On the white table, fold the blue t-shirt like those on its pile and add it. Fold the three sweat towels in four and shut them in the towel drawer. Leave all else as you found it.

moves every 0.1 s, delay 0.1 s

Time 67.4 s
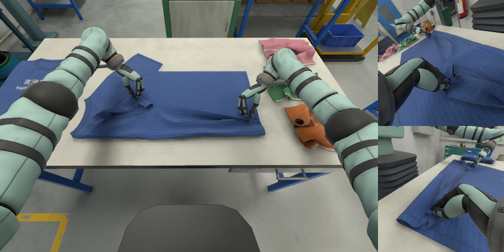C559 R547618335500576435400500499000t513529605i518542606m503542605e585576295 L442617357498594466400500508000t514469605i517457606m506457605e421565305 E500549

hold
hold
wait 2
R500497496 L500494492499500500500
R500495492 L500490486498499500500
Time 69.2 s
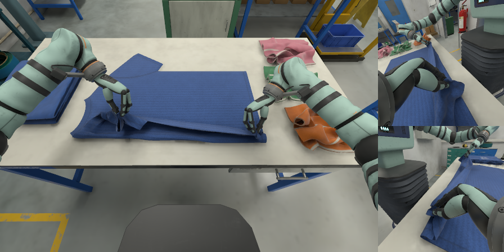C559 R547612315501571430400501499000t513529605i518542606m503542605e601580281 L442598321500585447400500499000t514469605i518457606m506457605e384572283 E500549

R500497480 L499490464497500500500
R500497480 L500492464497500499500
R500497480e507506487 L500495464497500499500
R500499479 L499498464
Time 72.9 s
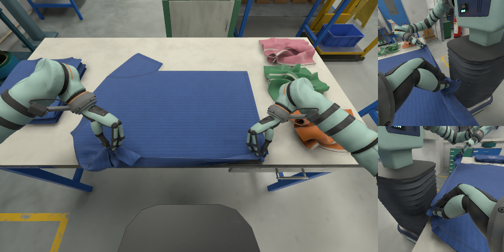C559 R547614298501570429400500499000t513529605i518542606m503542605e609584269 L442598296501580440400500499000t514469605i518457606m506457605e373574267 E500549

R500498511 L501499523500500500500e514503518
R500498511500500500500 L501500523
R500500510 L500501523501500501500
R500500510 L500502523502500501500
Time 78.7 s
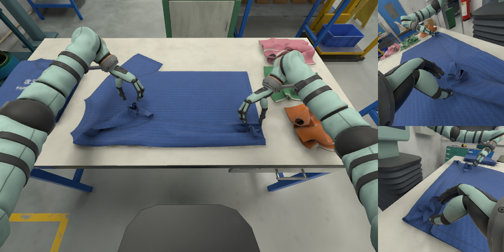C559 R549614328500578438400500499040t513513605i518565606m504566605e592582288 L440611351500593463400500501040t513487605i518435605m503435605e406571298 E500549

R503485513514501500500 L496486507510496501500
R503486512514502500500 L495486506509496500500
R503487512514502499500 L496487505509496500500
R502487511514502499500 L497487505510496501500
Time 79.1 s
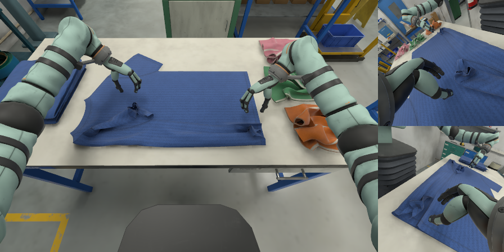C559 R551609335500589455400500502040t513513605i518565606m504566605e593581288 L438606355500598478400499495040t513487605i518435605m503435605e400571295 E500549

R502487510514502500500e497506499 L497488504509496501500
R503488509514502500500 L496488503509496500500
R503489508514502499500 L497489503509496500500e496506495
R503489507514502499500 L498490502509497501500
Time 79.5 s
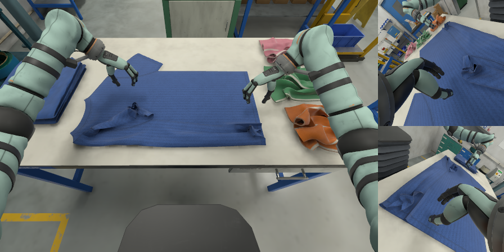C559 R552604341499597475400500505040t513513605i518565606m504566605e593582286 L437601358500600493401499489040t513487605i518435605m503435605e396572292 E500549

R503491505512502500500 L499491500508497501500
R503493503511501500500 L498493499507497501500
R502494502509501499500 L499494499506497500500
R501496501506501499500 L500496499504498500500
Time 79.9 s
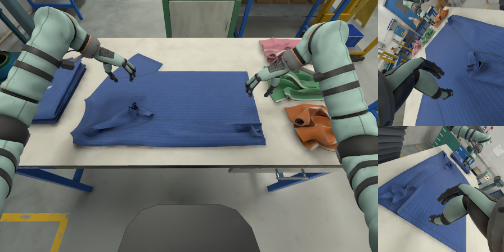C559 R553600345500600495400500507040t513513605i518565606m504566605e594585284 L436598359499600505401499484040t513487605i518435605m503435605e393574289 E500549

R500497500503500500500
L500498499
hold
hold
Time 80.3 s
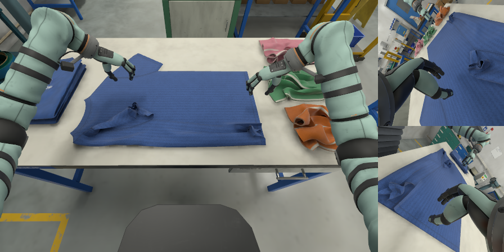C559 R553600346500600500400500508040t513513605i518565606m504566605e594586283 L436597360498600509402500482040t513487605i518435605m503435605e392575288 E500549

R500499496500503500500t500504500i500497500m500498501 L501498496500497500500t500497500i500502500m500503500
R500499493500505500500t500506500i500494500m500496501 L502498494500494499500t500494500i500505500m500505500
R500498491500508500500m500495500 L504499492500491499500
R500498490500511501500t500506500i500494500m500494500 L505499490500489499500t500495499i500504500m500505500
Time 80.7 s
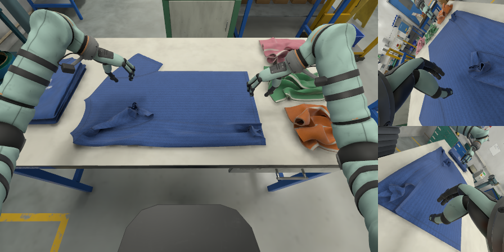C559 R553600344500600500401500514034t513516605i518562606m504563606e595587281 L437597358499600508403501476033t513484605i518438605m503438605e391575287 E500549

R500499488500513501500t500505500i500494500m500494500e503512487 L506499488500487499500t500495499i500504500m500505500
R501499487500514500500t500505500i500494500m500495500 L507499487500485499500t500496500i500504500m500505500
R500500487500514500500t500506500i500494500m500494500 L507499487499485498500i500504500m500505500
R500500487501514501500t500505500i500494500m500494500 L506500487499485498500t500497500i500504500m500505500
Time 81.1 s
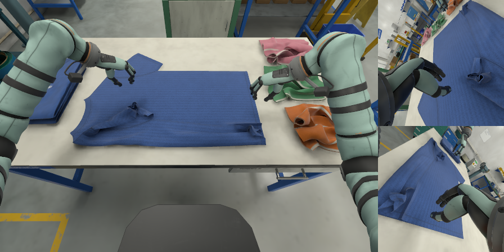C559 R553600339500600501406500534021t513522605i518555606m504557606e598592275 L439597353498600508410502455023t513478604i518443605m503443605e386578282 E500549

R500500487501514501500t500506500i500494500m500494500 L506500487499485499500t500496500i500504500m500505500
R500500488500514501500t500506500i500493500m500494500 L506500488499485498500t500496500i500504500m500505500
R500500488500514500500t500506499i500493499m500494499e501508487 L506500488500484498500t500496500i500504500m500505500
R500500488500514500500t500506499i500493499m500494499 L506500488500484499500t500496500i500504500m500505500
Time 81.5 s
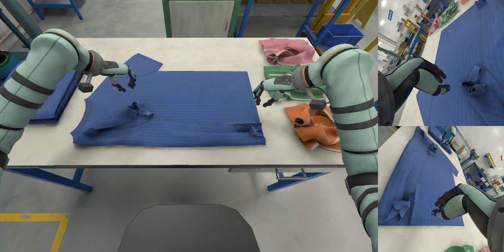C559 R553600334499600502416498554008t513529605i518548606m504550606e600595268 L442598348499600506424503435014t513475604i518447605m503449605e383579277 E500549

R500500488500514501500t500506500m500494500 L505500488499485499500t500496500i500504500m500505500
R500501488500514501500 L505501489499485499500t500496500i500504500m500505500
R500501489500514500500t500504500m500497500 L505501489500485499500t500496500i500504500m500505500e501506497
R500501489500515500500t500508497i499494498m500497498 L505501489500485498500t500495500i500504500m500504500
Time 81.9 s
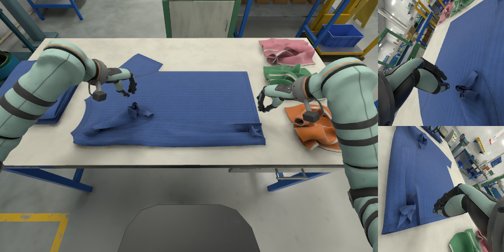C559 R553601329499600502430497571000t513534605i518543605m504543606e602599262 L445599344499600506442504419004t513470604i518452605m503455605e381580275 E500549

R500501489500515501500t502518492i498488495m500494497e500507489 L505501489499485498500t500495500i500504500
R500501488500514501500t502519491i498486494m500494497e498507490 L505501488499485499500t500495500i500505500
R500501488500514500500t502510496i500492497m500497499 L505501489499484499500t500497499i500502499m500501499
R500501489500514500500t501501499i502497499m500501500 L504501489499484499500t501488496i499508497m500504498
